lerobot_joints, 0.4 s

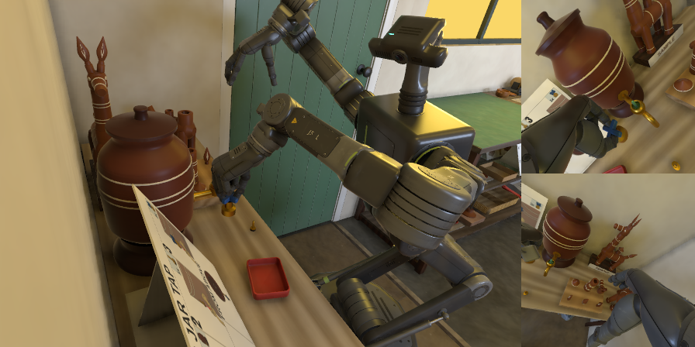R joints 143 38 -86 103 -83 97 -115, 449 -130 341, 0 0 -100, 100 0 0, 96, tips 15 -12 123, 21 106 124, 4 106 125, -13 107 122, -28 104 102. L joints 122 39 -96 109 73 -82 75, 536 129 159, 0 0 -100, -100 -6 0, 8, tips 16 -29 124, 16 -59 126, 6 -45 63, -10 -43 56, -22 -42 51. Torso joints 183. Camera 623 737 596, -21 -83 -52, -98 20 9
{"right_j1.pos": 142.9, "right_j2.pos": 38.2, "right_j3.pos": -86.0, "right_j4.pos": 103.0, "right_j5.pos": -83.1, "right_j6.pos": 96.7, "right_j7.pos": -114.6, "right_grip.pos": 100, "right_thumb_x.pos": 14.9, "right_thumb_y.pos": -12.0, "right_thumb_z.pos": 123.1, "right_index_x.pos": 21.1, "right_index_y.pos": 105.6, "right_index_z.pos": 124.2, "right_middle_x.pos": 3.9, "right_middle_y.pos": 106.3, "right_middle_z.pos": 125.3, "right_ring_x.pos": -12.6, "right_ring_y.pos": 106.7, "right_ring_z.pos": 121.6, "right_little_x.pos": -28.2, "right_little_y.pos": 104.3, "right_little_z.pos": 102.2, "left_j1.pos": 122.0, "left_j2.pos": 38.9, "left_j3.pos": -95.9, "left_j4.pos": 108.9, "left_j5.pos": 73.4, "left_j6.pos": -81.5, "left_j7.pos": 74.6, "left_grip.pos": 8, "left_thumb_x.pos": 15.8, "left_thumb_y.pos": -29.2, "left_thumb_z.pos": 124.0, "left_index_x.pos": 16.3, "left_index_y.pos": -59.1, "left_index_z.pos": 125.9, "left_middle_x.pos": 6.4, "left_middle_y.pos": -45.3, "left_middle_z.pos": 63.1, "left_ring_x.pos": -9.9, "left_ring_y.pos": -43.1, "left_ring_z.pos": 56.0, "left_little_x.pos": -22.2, "left_little_y.pos": -42.1, "left_little_z.pos": 50.8, "t1.pos": 183.1}

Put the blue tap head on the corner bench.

{"right_j1.pos": 142.8, "right_j2.pos": 38.2, "right_j3.pos": -86.1, "right_j4.pos": 103.1, "right_j5.pos": -83.1, "right_j6.pos": 96.6, "right_j7.pos": -114.5, "right_grip.pos": 100, "right_thumb_x.pos": 14.9, "right_thumb_y.pos": -12.0, "right_thumb_z.pos": 123.1, "right_index_x.pos": 21.1, "right_index_y.pos": 105.6, "right_index_z.pos": 124.3, "right_middle_x.pos": 3.9, "right_middle_y.pos": 106.3, "right_middle_z.pos": 125.3, "right_ring_x.pos": -12.6, "right_ring_y.pos": 106.7, "right_ring_z.pos": 121.6, "right_little_x.pos": -28.2, "right_little_y.pos": 104.3, "right_little_z.pos": 102.2, "left_j1.pos": 115.0, "left_j2.pos": 41.9, "left_j3.pos": -101.8, "left_j4.pos": 114.4, "left_j5.pos": 63.4, "left_j6.pos": -75.5, "left_j7.pos": 79.8, "left_grip.pos": 0, "left_thumb_x.pos": 15.8, "left_thumb_y.pos": -34.4, "left_thumb_z.pos": 122.9, "left_index_x.pos": 15.9, "left_index_y.pos": -52.9, "left_index_z.pos": 123.9, "left_middle_x.pos": 6.4, "left_middle_y.pos": -44.3, "left_middle_z.pos": 65.1, "left_ring_x.pos": -9.9, "left_ring_y.pos": -42.1, "left_ring_z.pos": 58.0, "left_little_x.pos": -21.2, "left_little_y.pos": -41.1, "left_little_z.pos": 52.8, "t1.pos": 183.6}
